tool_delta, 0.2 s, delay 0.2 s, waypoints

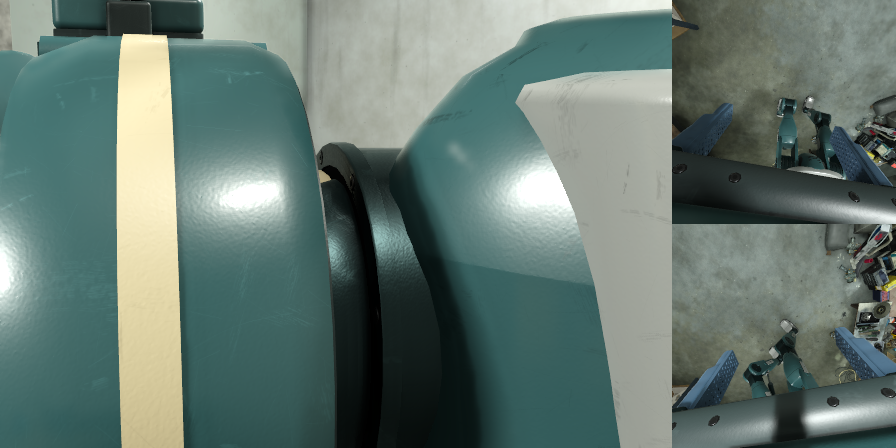R 494 175 643, 1 100 -1, 90 -1 -44, 110. L -163 47 586, 0 100 0, 97 0 24, 110. Base. Camera 1330, 0 18 98, 100 -2 0

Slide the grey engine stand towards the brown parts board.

R500500500500500500500 L500500500 B600489553
